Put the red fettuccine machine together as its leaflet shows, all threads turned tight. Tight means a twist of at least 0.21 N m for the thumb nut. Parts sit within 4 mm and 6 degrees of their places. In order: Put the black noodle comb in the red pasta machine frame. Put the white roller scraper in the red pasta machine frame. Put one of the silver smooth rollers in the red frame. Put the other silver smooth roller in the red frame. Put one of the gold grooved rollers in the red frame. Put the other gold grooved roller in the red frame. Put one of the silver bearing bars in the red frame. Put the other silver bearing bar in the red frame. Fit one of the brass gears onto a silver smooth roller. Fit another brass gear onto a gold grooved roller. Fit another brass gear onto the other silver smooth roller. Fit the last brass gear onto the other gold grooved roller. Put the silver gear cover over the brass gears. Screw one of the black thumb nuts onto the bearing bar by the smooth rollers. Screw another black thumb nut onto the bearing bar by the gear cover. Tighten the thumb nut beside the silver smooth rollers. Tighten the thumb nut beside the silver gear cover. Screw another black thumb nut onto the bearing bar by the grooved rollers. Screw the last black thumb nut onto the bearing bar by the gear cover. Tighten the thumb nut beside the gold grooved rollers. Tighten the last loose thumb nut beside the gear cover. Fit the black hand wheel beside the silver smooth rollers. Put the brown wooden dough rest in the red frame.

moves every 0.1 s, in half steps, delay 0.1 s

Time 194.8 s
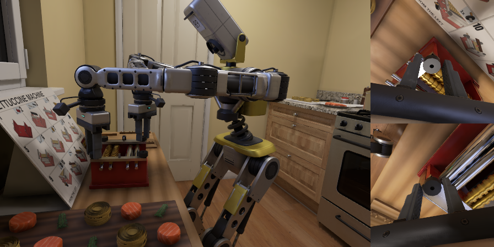C512 R465562447500600500468500405034e445494516 L439562401500600500423500564034e511507404

R500502500500384500500e498508501 L501500502500384500500
R500500500500384500500 L501500502500384500500
R500500500500384500500 L500500500500384500500
R500500500500386500500 L500500500500384500500
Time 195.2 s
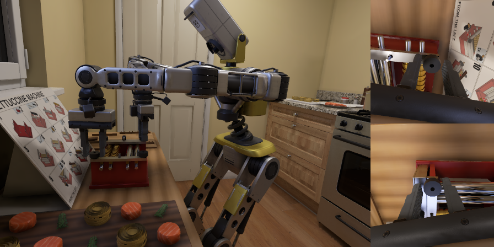C512 R465562447500600500552499414034e445496516 L439562401500600500402500483034e511507404

R500500500500386500500e498506501 L500500500500386500500
R500500500498384501500 L500500500500386500500
R500500500498384501500 L500502500500384500500
R500500503501384502500e500502500 L500502500500384500500
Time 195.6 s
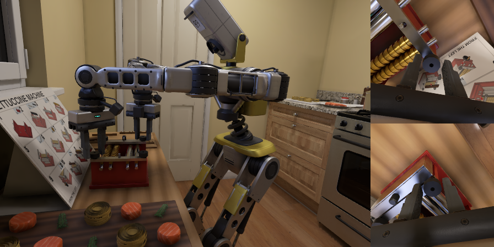C512 R465562447501600499599499483034e444499516 L439562401500600500449500414034e511506404

R500500500501384502500 L500500500500384500500e498494501
R502500499500386500500 L500498500500384500500
R500500500500386500500 L498500501500386500500
R498500501500384500500 L500500500500386500500
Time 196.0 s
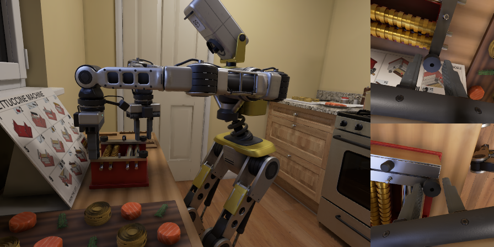C512 R465562447500600500577500563034e444500516 L439562401500600500532500405034e511506404

R500500500500384500500e500504500 L500500500500384500500
R500500500500386500500 L500498500500384500500
R500500500500384500500 L500500500500384500500
R500500500500384500500e500502500 L500500500500384500500
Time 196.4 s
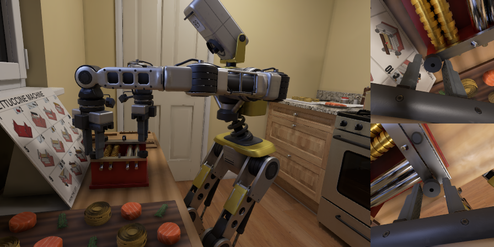C512 R465562447500600500502500600034e444502516 L439562401500600500593500462034e511506404

R500500500498384501500 L500500500500384500500
R500500500498384501500 L500500500500386500500
R500500500500386500500 L500500500500386500500
R500500500500386500500e500502500 L500500500502384499500e498490504
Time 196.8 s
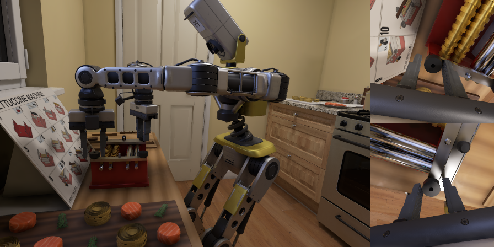C512 R465562447500600500425500567034e444503516 L439562401500600500589500545034e511505404

R500500500500400500466 L500500500502400499466
R500500500500482500500 L500498500500482500500
R500500500500570500500 L500500500500570500500
R499500498500612500500e500492503 L499500498500612500500
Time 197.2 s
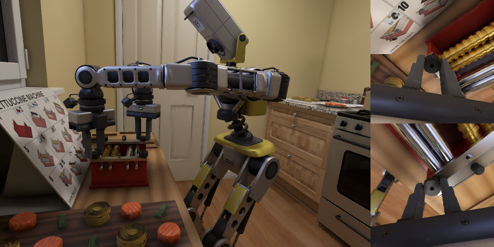C512 R465562447500600500406500535027e444504516 L439562401500600500566500575025e511504405

R497500500500622500500 L499500498500620500500
R497500500500622500500 L499500498500622500500
R497500500500622500500e500494503 L499500498500622500500
R496500501500622500500 L499500498501622502500
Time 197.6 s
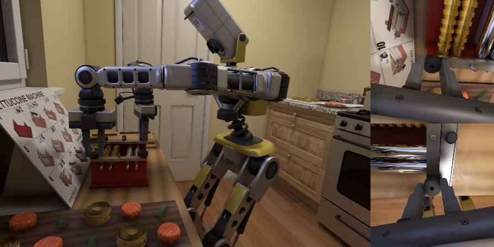C512 R466562447500600500468500595027e444503516 L439562401500600500600500496025e511504405

R496500501500622500500e502490499 L498500497501622502500
R496500501500622500500 L498500497501622502500
R497500502500622500500e501488502 L498500497501620502500
R497500502500622500500 L498500497501620502500
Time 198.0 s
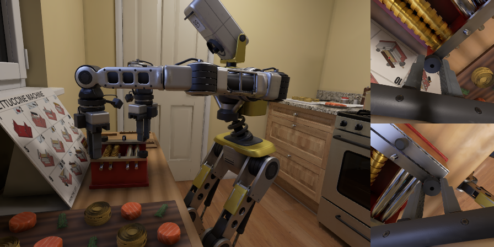C512 R465562447500600500554500584027e444501515 L439562401501600500559500419025e511505405

R497500502500622500500 L496500498501622502500
R498500504502622499500e500494503 L496500498501622502500
R498500504502622499500 L497500500501622502500
R498500504502622499500e501488502 L497500500501620502500
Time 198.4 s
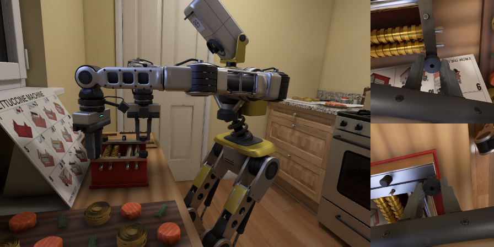C512 R465562446500600499600500510027e444500516 L439562401501600500474500404025e511505405

R498500504502622499500 L497500500503620500500
R499500506502622499500 L497500500503622500500
R500500503502622499500e501488502 L497500500501624502500
R498500501502620499500 L497500500501624502500
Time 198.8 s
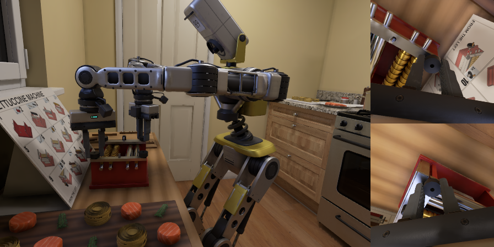C512 R465562447500600500570500428026e444498516 L439562401500600500409500460025e511506404

R498500501500622500500 L497500500501624502500
R498500501500622500500e503486500 L498500501500624500500
R497500502500624500500 L498500501500626500500
R497500502500626500500 L498500501500624500500
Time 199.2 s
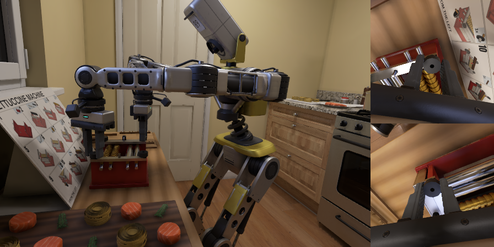C512 R465562447500600500489500401027e445496515 L439562401500600500411500546028e511506404

R498500501500616500500e503486498 L500500500501616502500
R500500500500574500500 L500500500500574500500
R502500499500528500500
L500500500500506500500
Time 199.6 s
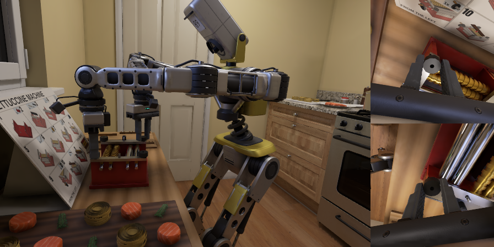C512 R465562447500600500430500428026e446493515 L439562401500600500458500591027e511506404

R500500500
R500500500499506498500 L500500500500506500500
R500500500499530498500 L500500500500530500500
R500500500500552500500 L500500500500550500500
R500500500500540500500 L500500500500538500500
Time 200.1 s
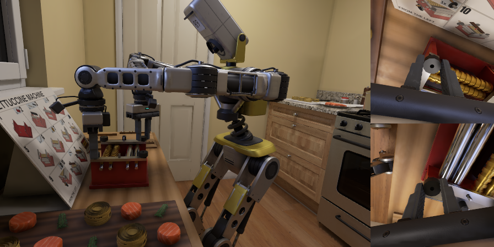C512 R465562447500600500425500434027e445493515 L439562401500600500466500594027e511506404

R500500500500516500500
hold
L502500499
hold
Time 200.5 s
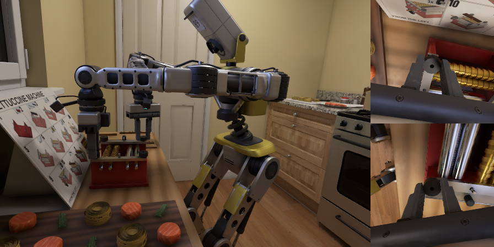C512 R465562447500600500415500447027e446493515 L439562401500600500482500598026e511506404

hold
R500500500500502500510 L502500499500500500510
R500500500500502500508 L502500499500500500509
hold
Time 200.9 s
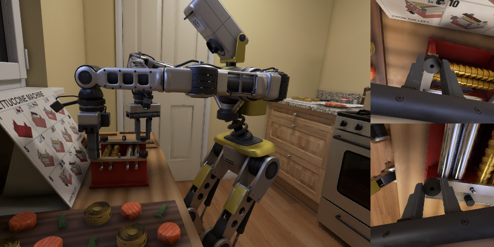C512 R465562447500600500415500448029e446493515 L439562401500600500482500598026e511506404

hold
R500496500 L498496501
R500478500 L498478501
R495460504 L506458501500498500500
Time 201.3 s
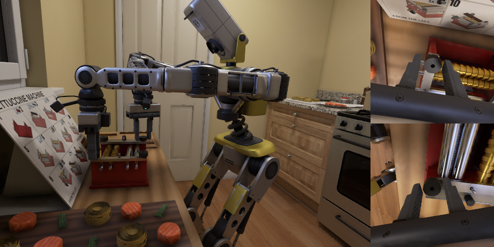C512 R465562447500600500414500448035e446493515 L439562401500600500482500598035e511506404

R469464526491506502500e493482550 L534448492499490498500
R440478550482510503500e486490594 L566446485499480496500
R419494572480512503500e485508622 L594456479499472496500
R411504581478514504500e493520633 L612468475500470497505
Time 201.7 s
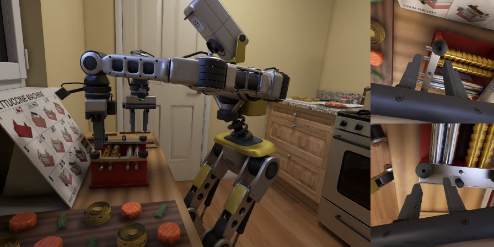C512 R458555452499600493412496452035e444490526 L446552399501600500475501597035e517501396

R407510586475516504500e507528641 L624476468500466497500
R402508589474520502535 L630478466500462497500
R399510592474524502500 L633480467499460498500
R399510592472528503500 L632480465500460500500
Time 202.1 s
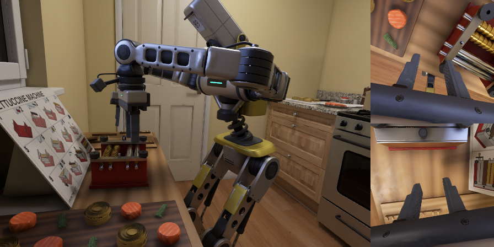C512 R438556470495597475408486465037e445496556 L471546393502600499452502588040e540497377

R400510593471532505500 L626482467501462502500e623494464
R400510593470534503500 L617484472501466502500
R397514593470534503500 L595488480501472502500
R397516593470536503500 L569490485503480500500
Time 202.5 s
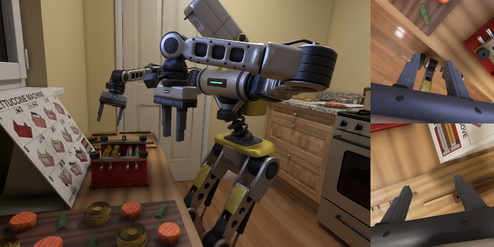C512 R416559490485589457403479490070e455504579 L498542387500600499430501571040e567497369

R399518592468538501500 L541494491502488499500
R399520592467538500500
R398524590467536500500
R397528589467534500500
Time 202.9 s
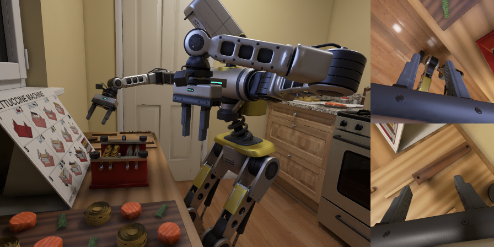C512 R394562510471577443405480522070e464509589 L508540385500600500423500564040e577498368

R401532581466532501500
R405534570466530501500e472518473
R425530550470526500500e475522471
R447522526476518501500e479528473
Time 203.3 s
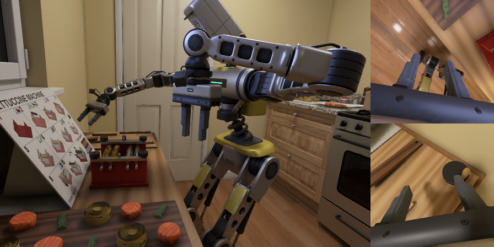C512 R373569528456561434413490548070e461512587 L508540385500600500423500564040e577498368

R469518506482510499500e486530478
R481510495483508498500e495530486
R492506493e502522496
hold
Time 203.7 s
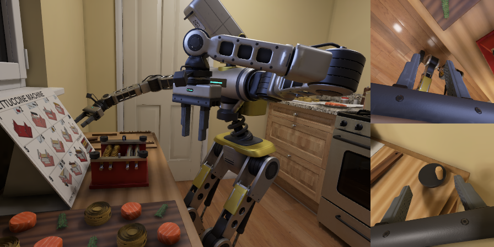C512 R364573531450551430419499558070e458519582 L508540385500600500423500564040e577498368

hold
hold
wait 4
L500502500
hold
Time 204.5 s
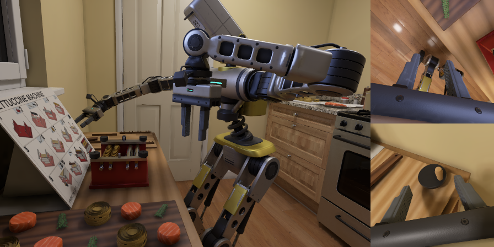C512 R364573531449550430419500559070e458520582 L508540385500600500423500564040e577498368

hold
hold
R488510484
R476520468497498500500
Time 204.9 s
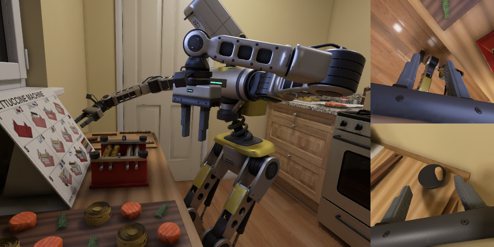C512 R364573531449550430419500559070e458520582 L508540385500600500423500564040e577498368

R474526462e475536454
R477524467500500500500e483534461
R486518478e489522473
R492508489e496512485
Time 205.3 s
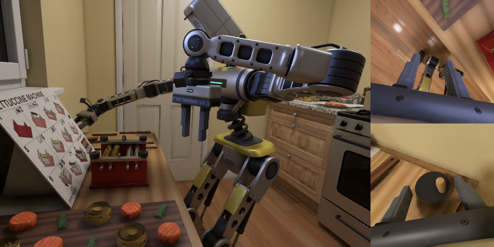C512 R359578523450550429418501558070e454526573 L508541385500600500423500564040e577498368

R496504498
hold
hold
R500498500500500500460
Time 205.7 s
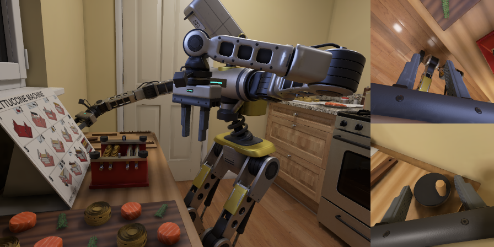C512 R358579523450550429418501558070e453528571 L508541385500600500423500564040e577498368

R500498500500500500460
R500500500500500500460
R500500500500500500490
R500500500500500500490
R500500500500500500490
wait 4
R500484500
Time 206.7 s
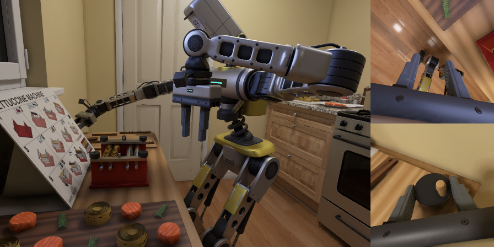C512 R358579523450550429418501558055e453528571 L508541385500600500423500564040e577498368

R500468500
R500454500e506486518
R502450499504498505500e509488521
R508458494523484520500
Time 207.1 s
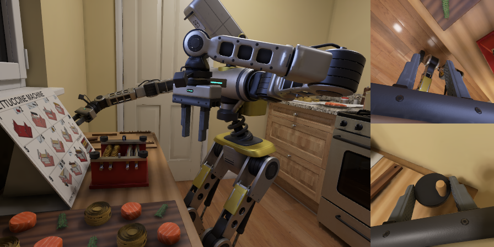C512 R358572522450550429418500558055e454526573 L508541385500600500423500564040e577498368

R518468487545470539500
R535478471558454546500
R549484458564444544500
R558492451563438540500
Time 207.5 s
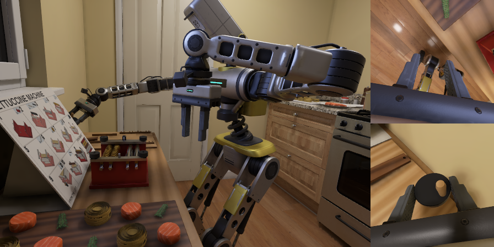C512 R363566518452559435413460528055e456520579 L508540385500600500423500564040e577498368

R562496450561434537500
R561498451558428534500
R559498452557424532500
R558500454551422531500e487488482
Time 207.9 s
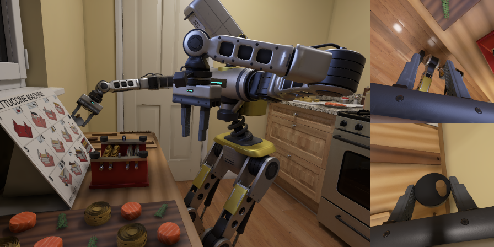C512 R376565507465575444430439462055e456516579 L508540385500600500423500564040e577498368

R554500459549418531500e483486478
R551498461546416531500
R549498462544414532500
R548498464543412530500
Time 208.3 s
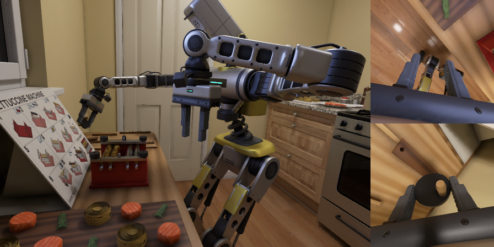C512 R388564499476586456485452414055e452514575 L508541385500600500423500564040e577498368

R544496469543410530500
R541496471540408530500
R539494473539408528500e485486474
R536494475541408527500e485480471
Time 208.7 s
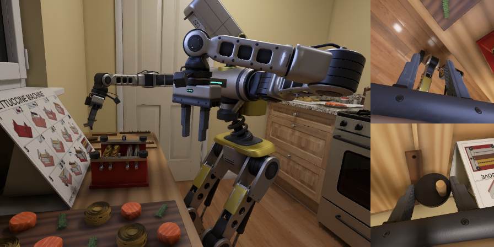C512 R398564492481593470553484417055e449513569 L508541385500600500423500564040e577498368

R535492476541408527500
R533490480542408526500
R529490483544410525500
R528488484545412523500
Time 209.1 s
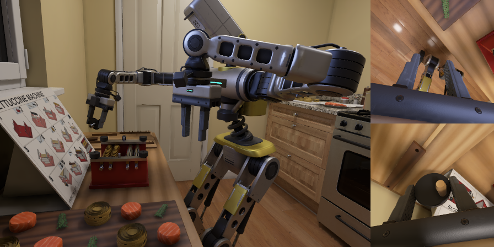C512 R405562487477596485594518471055e446510563 L508541385500600500423500564040e577498368

R526486485550412522500
R524482489553414520500e489472458
R523480490555418519500
R521478494559422518500e492464453 L500500500
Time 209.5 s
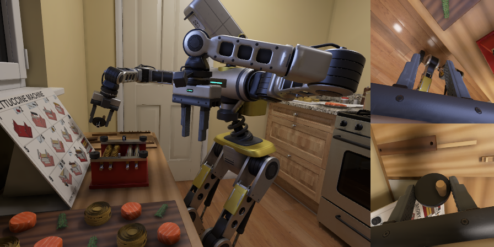C512 R410558484465594503585531542055e444506555 L508540385500600500423500564040e577498368

R519476495562426516500e494462449
R520468497567430512500e496462445
R520466500570434507500e498466441
R519468498568442501500e501468442
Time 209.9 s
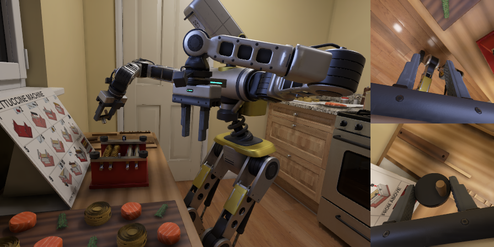C512 R415552484448583522545504589055e442498545 L508540385500600500423500564040e577498368

R519472495564450494500e508452441
R519478495551462491500e511454452
R516486495536472488500e511466464
R508496497518486491500e507482482
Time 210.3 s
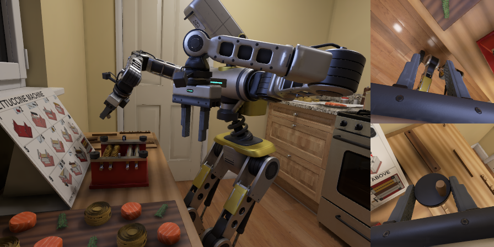C512 R419547483441572537512463592055e444489533 L508541385500600500423500564040e577498368

hold
R500500500500500500500
hold
B500500501
B500500508
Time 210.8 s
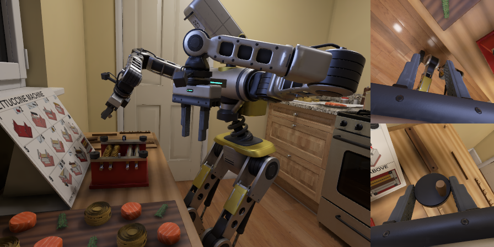C512 R419547483442572538508459591055e445487531 L508540385500600500423500564040e577498368

B500500520
R502500499 L502500499 B500500535
R502498496 B500500548
L502500499 B500500558
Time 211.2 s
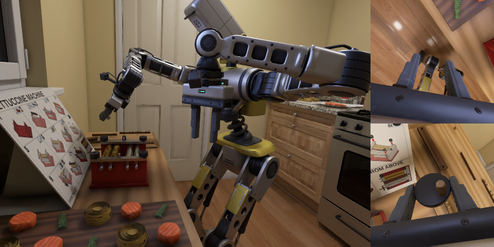C512 R421547472439572533501459591055e443487524 L516540381500600500418500558040e584498370

L502500499 B500500566
R502500499500498500500 B500500572
L503500500 B500500574
B500500572
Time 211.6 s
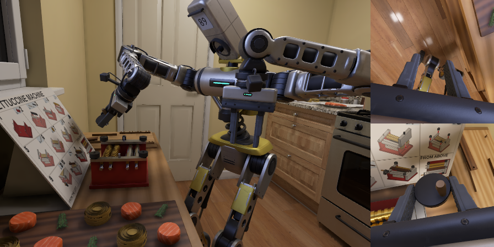C512 R429547445433572520482458589055e439487502 L540540375500600500408500540040e608498377

L500500500 B500500568
B500500561
R498500501 B500500551
L498500501 B500500539
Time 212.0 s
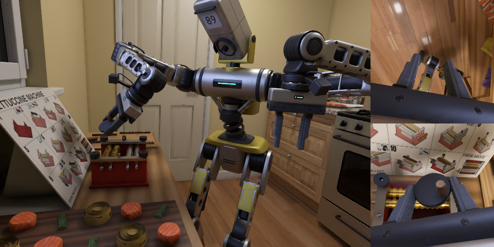C512 R441547421431572507465458584055e441487478 L564540375500600500402500521040e631498391

B500500526
R498500501 L497500500
R497500502 L497500500
hold
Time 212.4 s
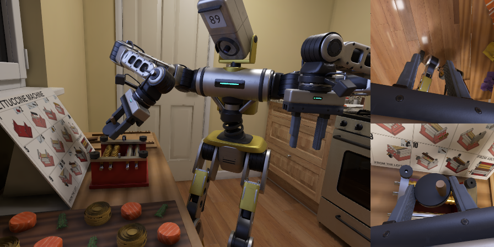C512 R446547414430572502459458581055e442487468 L572540376500600500401500515040e640498397

R500500500500502500500
hold
hold
hold
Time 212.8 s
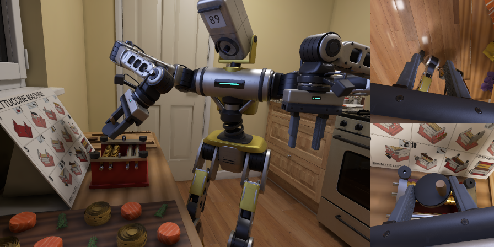C512 R445547414431572503460459582055e442487469 L571540376500600500401500515040e639498397

R517510482514492499500
R535520461532482499500
R552530440549472498500e570512417
R559536432560464497500e595512407
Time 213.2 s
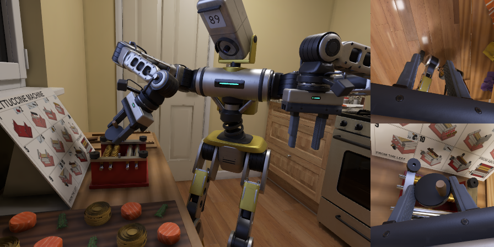C512 R450550409431571508453446570055e446488462 L571540376500600500401500515040e639498397

R561546431566464495500e608534408
R554554436568466496500e611560418
R547560449562472498500
R541560461554478499500
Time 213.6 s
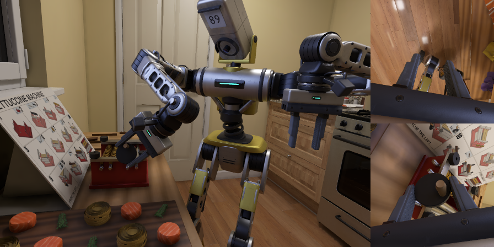C512 R463560395428565525439424523055e469496443 L571540376500600500401500515040e639498397

R531552481546482498500
R518540501536486498500
R508524507523492497500
R504510505
